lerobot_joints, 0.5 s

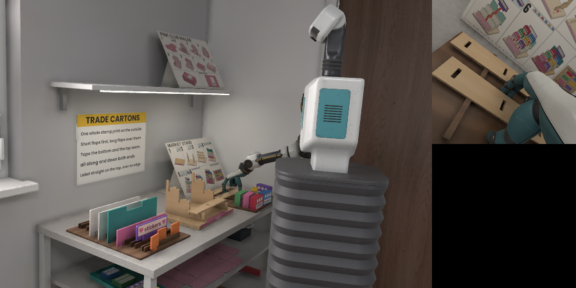R joints -8 51 71 49 -33 10, 361 -627 25, 0 0 -100, 93 -37 0, 68, tips 15 5 125, 23 88 126, 6 87 125, -10 40 66, -21 39 60. Torso joints 451. Base. Camera 140 1367 575, 16 -98 -15, -98 -17 6
{"j1.pos": -8.3, "j2.pos": 51.3, "j3.pos": 71.0, "j4.pos": 48.6, "j5.pos": -33.3, "j6.pos": 10.1, "grip.pos": 71, "thumb_x.pos": 15.3, "thumb_y.pos": 4.6, "thumb_z.pos": 124.6, "index_x.pos": 23.5, "index_y.pos": 88.4, "index_z.pos": 125.5, "middle_x.pos": 6.0, "middle_y.pos": 87.1, "middle_z.pos": 125.1, "ring_x.pos": -10.0, "ring_y.pos": 40.3, "ring_z.pos": 66.0, "little_x.pos": -21.5, "little_y.pos": 39.2, "little_z.pos": 59.7, "t1.pos": 451.4, "forward.pos": 0.0, "left.pos": 0.0, "turn_left.pos": 0.0}

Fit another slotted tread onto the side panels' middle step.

{"j1.pos": -7.2, "j2.pos": 51.0, "j3.pos": 70.1, "j4.pos": 48.9, "j5.pos": -33.7, "j6.pos": 9.0, "grip.pos": 55, "thumb_x.pos": 15.3, "thumb_y.pos": 12.1, "thumb_z.pos": 124.6, "index_x.pos": 23.5, "index_y.pos": 80.6, "index_z.pos": 125.5, "middle_x.pos": 5.9, "middle_y.pos": 77.5, "middle_z.pos": 125.1, "ring_x.pos": -10.0, "ring_y.pos": 40.3, "ring_z.pos": 65.8, "little_x.pos": -21.3, "little_y.pos": 39.3, "little_z.pos": 59.5, "t1.pos": 451.4, "forward.pos": 0.1, "left.pos": -0.2, "turn_left.pos": 0.0}
